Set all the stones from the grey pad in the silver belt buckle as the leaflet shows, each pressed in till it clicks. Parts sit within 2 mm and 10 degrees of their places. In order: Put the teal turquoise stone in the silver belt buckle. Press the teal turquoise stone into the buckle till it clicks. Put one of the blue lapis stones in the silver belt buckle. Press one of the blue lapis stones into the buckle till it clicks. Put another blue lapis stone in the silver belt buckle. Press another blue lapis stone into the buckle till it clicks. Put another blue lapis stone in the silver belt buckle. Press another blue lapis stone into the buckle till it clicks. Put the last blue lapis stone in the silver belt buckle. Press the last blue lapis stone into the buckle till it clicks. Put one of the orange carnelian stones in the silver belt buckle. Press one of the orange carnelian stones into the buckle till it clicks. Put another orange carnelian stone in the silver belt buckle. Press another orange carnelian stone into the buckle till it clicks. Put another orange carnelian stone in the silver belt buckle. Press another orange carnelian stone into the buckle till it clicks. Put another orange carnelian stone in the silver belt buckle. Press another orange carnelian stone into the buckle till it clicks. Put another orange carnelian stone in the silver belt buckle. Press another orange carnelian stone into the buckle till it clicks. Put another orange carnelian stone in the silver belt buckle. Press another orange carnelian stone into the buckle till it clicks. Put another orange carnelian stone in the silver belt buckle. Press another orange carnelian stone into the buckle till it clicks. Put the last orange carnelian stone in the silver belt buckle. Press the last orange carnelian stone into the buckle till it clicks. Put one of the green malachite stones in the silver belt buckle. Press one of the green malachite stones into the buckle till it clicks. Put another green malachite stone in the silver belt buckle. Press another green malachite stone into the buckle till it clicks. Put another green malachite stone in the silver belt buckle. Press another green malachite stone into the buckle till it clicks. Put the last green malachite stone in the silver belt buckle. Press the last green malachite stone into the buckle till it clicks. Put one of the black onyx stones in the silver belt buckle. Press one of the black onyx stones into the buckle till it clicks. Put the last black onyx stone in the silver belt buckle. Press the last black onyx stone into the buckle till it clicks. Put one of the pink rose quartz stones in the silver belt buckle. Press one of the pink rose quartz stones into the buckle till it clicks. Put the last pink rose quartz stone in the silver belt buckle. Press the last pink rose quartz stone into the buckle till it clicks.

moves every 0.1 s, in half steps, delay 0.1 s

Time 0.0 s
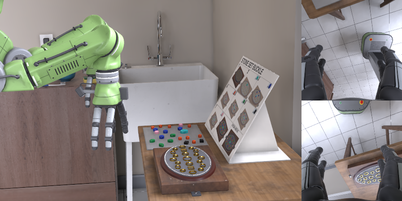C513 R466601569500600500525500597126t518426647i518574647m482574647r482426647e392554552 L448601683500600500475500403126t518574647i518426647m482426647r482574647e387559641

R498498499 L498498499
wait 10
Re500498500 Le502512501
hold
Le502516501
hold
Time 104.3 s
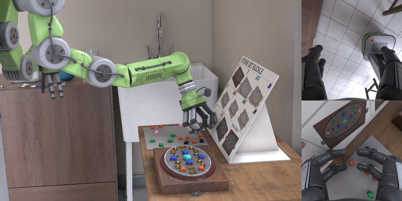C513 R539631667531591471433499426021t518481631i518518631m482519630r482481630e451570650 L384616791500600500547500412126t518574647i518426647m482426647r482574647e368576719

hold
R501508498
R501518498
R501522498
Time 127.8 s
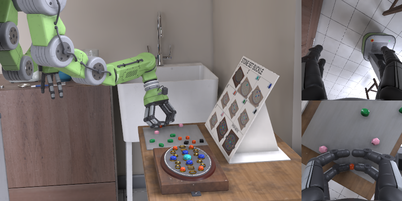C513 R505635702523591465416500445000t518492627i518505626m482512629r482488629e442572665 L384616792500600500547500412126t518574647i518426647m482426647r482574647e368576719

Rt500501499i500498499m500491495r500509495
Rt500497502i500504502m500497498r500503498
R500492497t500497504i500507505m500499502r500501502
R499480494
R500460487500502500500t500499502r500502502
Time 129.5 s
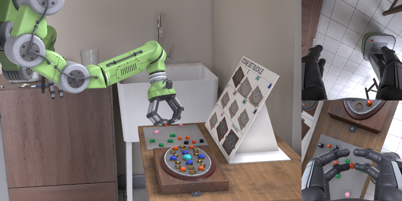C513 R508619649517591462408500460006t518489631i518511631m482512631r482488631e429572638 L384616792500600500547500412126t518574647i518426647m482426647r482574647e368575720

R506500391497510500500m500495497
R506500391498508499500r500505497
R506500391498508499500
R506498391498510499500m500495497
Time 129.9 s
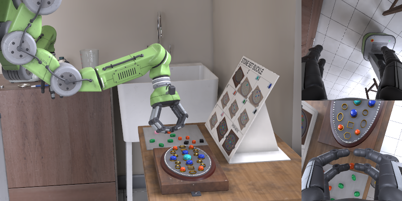C513 R509619626514591461406500466006t518489631i518511631m482512631r482488630e426573633 L384616791500600500547500412126t518574647i518426647m482426647r482574647e368575720

R504500390497510500500
R504500390497510500500m500494497
R506498391498508499500
R506498391498508499500r500506498
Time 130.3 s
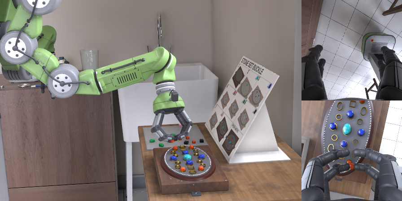C513 R510619604511591460404500473006t518489631i518511631m482512631r482488630e427573630 L384616791500600500547500412126t518574647i518426647m482426647r482574647e368575719

R506500394498510499500
R504502403498510499500
R504504416498508499500
R502510440498506499500
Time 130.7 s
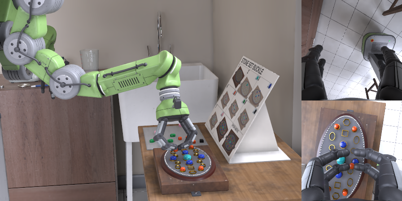C513 R512620584509591459402500479006t518489631i518511631m482512631r482488631e432574627 L384616791500600500547500412126t518574647i518426647m482426647r482574647e368575719

R502514463497506500500
R500510484m500493497r500507497
R499502494
hold
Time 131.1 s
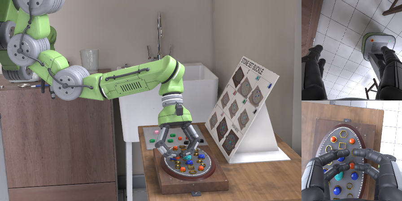C513 R512622579507590458402500481006t518489631i518511631m482512631r482488631e433574626 L384616791500600500547500412126t518574647i518426647m482426647r482574647e368576719

Rr500507496
hold
hold
R498508499
R497518500
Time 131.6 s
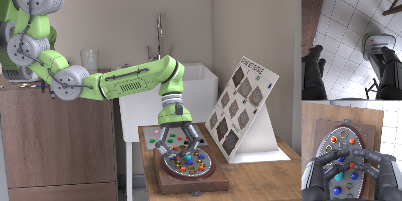C513 R512622579508590458402500481006t518489631i518511631m482512631r482488631e433574626 L384616791500600500547500412126t518574647i518426647m482426647r482574647e368576719

R497520500r500507496
R500514500
R500506500m500492496
R497504500
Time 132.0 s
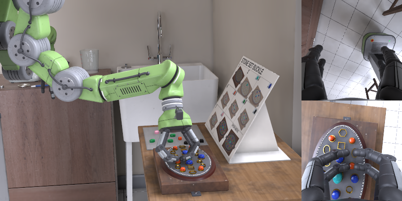C513 R512625579508590458402500481006t518489631i518511631m482512631r482488630e433575626 L384616791500600500547500412126t518574647i518426647m482426647r482574647e368575719

hold
Rm500492497
Rt500497500i500503500m500495497r500505497
Rt500492500i500508500m500501498r500499498
Rm500502498r500497498
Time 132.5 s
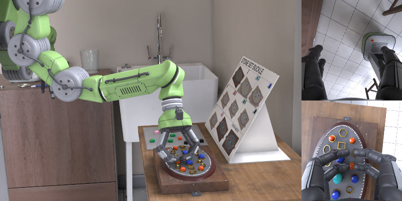C513 R512625579508590458402500481009t518487631i518513631m482512630r482488630e433575626 L384616791500600500547500412126t518574647i518426647m482426647r482574647e368576719

Rm500503499r500496499
Rm500504500r500496500
Rm500504501r500496501
Rm500504502r500497502
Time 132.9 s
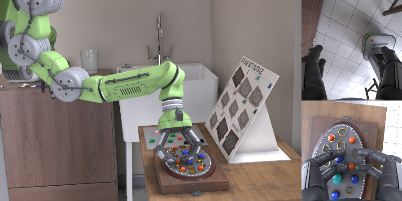C513 R512626579508590458402500481022t518481631i518519631m482516629r482484629e433575626 L384616791500600500547500412126t518574647i518426647m482426647r482574647e368576719

hold
hold
R498492499
R498484499
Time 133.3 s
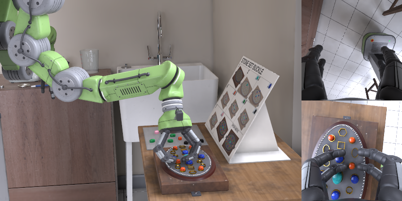C513 R512626579508590458402500481022t518481631i518519631m482519630r482481630e433575626 L384616791500600500547500412126t518574647i518426647m482426647r482574647e368576719

R498480499
R497482500
R497488500
hold
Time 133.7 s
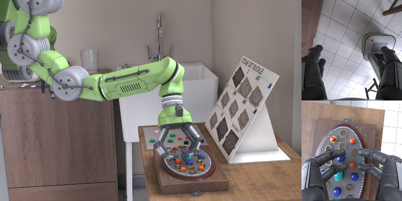C513 R512622579508590458402500481022t518481631i518519631m482519630r482481630e433574626 L384616791500600500547500412126t518574647i518426647m482426647r482574647e368576719

hold
hold
R500500497t500506500i500495500m500495500r500505500
hold
Rt500505500i500495500m500495500r500505500
